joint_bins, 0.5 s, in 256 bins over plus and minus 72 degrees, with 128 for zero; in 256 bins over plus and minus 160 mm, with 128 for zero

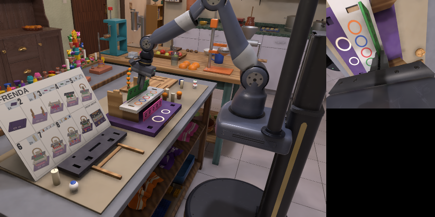R joints -10 39 82 2 47 -81, 574 92 157, 19 5 -98, 98 -1 19, 3. Torso joints 502. Base. Camera 14 1088 595, 36 -83 -44, -91 -41 4

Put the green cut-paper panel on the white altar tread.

129 131 125 127 133 128 0 128 128 128 128
